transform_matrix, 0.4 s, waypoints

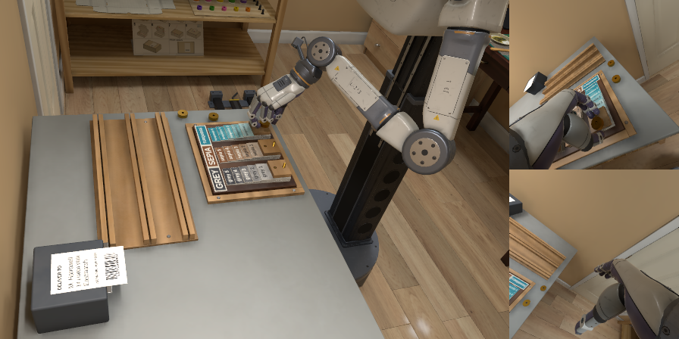R 519 -115 358, 0 0 -100, 100 0 0, 96, tips 15 -12 123, 21 106 124, 4 106 125, -13 107 122, -28 104 102. L 379 78 48, 0 -1 -100, -100 -6 0, 32, tips 15 -23 124, 24 -70 126, 6 -70 126, -10 -40 66, -22 -39 59. Camera 799 936 731, -33 -67 -67, -94 29 17
right matrix: 0.000 1.000 0.000 0.519 1.000 0.000 0.001 -0.115 0.001 0.000 -1.000 0.358; gripper: 0.096; thumb: 0.015 -0.012 0.123; index: 0.021 0.106 0.124; middle: 0.004 0.106 0.125; ring: -0.013 0.107 0.122; little: -0.028 0.104 0.102
left matrix: 0.062 -0.998 0.000 0.379 -0.998 -0.062 -0.013 0.078 0.013 0.001 -1.000 0.048; gripper: 0.032; thumb: 0.015 -0.023 0.124; index: 0.024 -0.070 0.126; middle: 0.006 -0.070 0.126; ring: -0.010 -0.040 0.066; little: -0.022 -0.039 0.059

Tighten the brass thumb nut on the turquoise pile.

right matrix: 0.000 1.000 0.000 0.520 1.000 0.000 0.000 -0.115 0.000 0.000 -1.000 0.358
left matrix: 0.068 -0.998 0.006 0.378 -0.998 -0.068 -0.001 0.079 0.001 -0.006 -1.000 0.049; gripper: 0.029; thumb: 0.015 -0.026 0.124; index: 0.024 -0.067 0.126; middle: 0.006 -0.067 0.126; ring: -0.010 -0.041 0.064; little: -0.021 -0.039 0.059
